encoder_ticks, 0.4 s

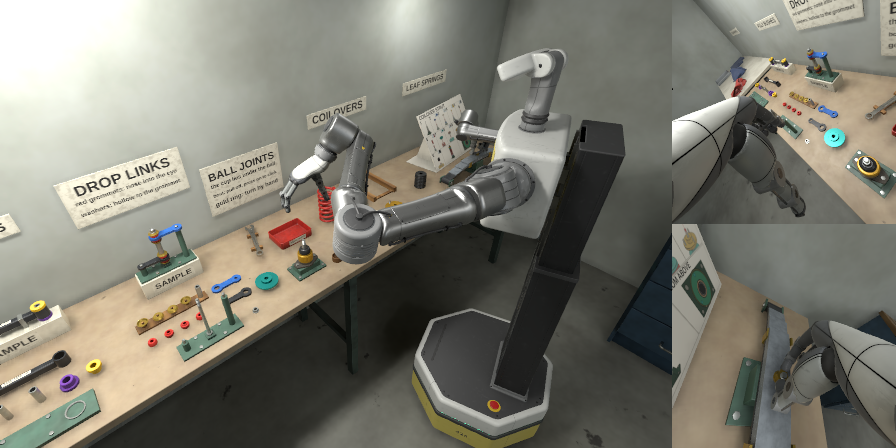R joints -17 58 13 103 30 -113 123, 283 -746 81, 1 0 -100, -65 -76 -1, 4, tips 17 36 122, 20 65 123, 7 48 68, -11 47 60. L joints 65 71 -47 128 62 -115 108, 589 342 368, 0 0 -100, -67 -74 0, 104, tips 9 10 133, 25 -112 135, 6 -113 135, -11 -113 131. Torso joints 708. Base. Camera 27 1125 987, 41 -69 -60, -88 -48 -5
1849,2708,2196,3221,2387,764,3453,4,17,36,122,20,65,123,7,48,68,-11,47,60,2783,2861,1513,3509,2756,738,3272,104,9,10,133,25,-112,135,6,-113,135,-11,-113,131,708,0,0,2048

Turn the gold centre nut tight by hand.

1929,2882,2037,3098,2768,735,3911,2,17,36,122,20,64,123,7,48,68,-11,47,60,2785,2861,1514,3509,2758,736,3272,104,9,10,133,25,-112,135,6,-113,135,-11,-113,131,707,0,0,2049
